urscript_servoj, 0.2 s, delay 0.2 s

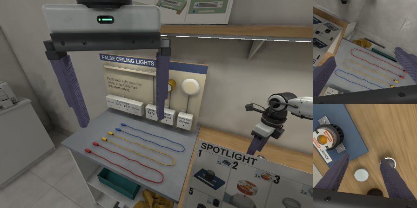R joints 100 64 -120 72 -79 72 -17, 486 -508 97, 0 0 -100, 37 -93 0, 67. L joints 137 12 -99 84 135 -97 71, 372 13 444, 0 0 -100, 0 100 0, 128. Torso joints 403. Base. Camera 159 -15 595, 84 -14 -52, -16 -99 0
servoj([1.7504, 1.1246, -2.0879, 1.2594, -1.3795, 1.2600, -0.2973]) # right
rq_move(122) # right
servoj([2.3904, 0.2146, -1.7209, 1.4609, 2.3606, -1.7014, 1.2375]) # left
rq_move(0) # left
set_torso([0.403])
set_base([0.000, 0.000, 0.0000])

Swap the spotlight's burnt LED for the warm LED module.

servoj([1.5781, 1.0656, -2.0483, 0.9262, -1.2747, 1.1988, -0.5768]) # right
servoj([2.3906, 0.2156, -1.7209, 1.4617, 2.3609, -1.7016, 1.2376]) # left
set_base([0.000, 0.000, 0.0001])
